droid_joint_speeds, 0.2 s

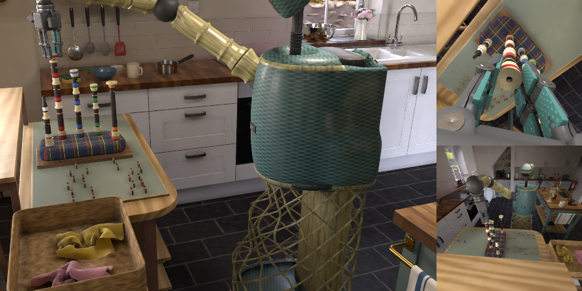R joints 129 23 52 52 132 98 73, 914 -263 418, -3 3 -100, -81 -59 0, 29. Torso joints 588. Base. Camera 724 1599 741, -22 -91 -36, -97 23 1

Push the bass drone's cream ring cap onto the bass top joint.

[0.02, 0.02, -0.01, 0.06, -0.03, -0.05, 0.02, 1.00, 0.000, 0.000, 0.000, 0.00]
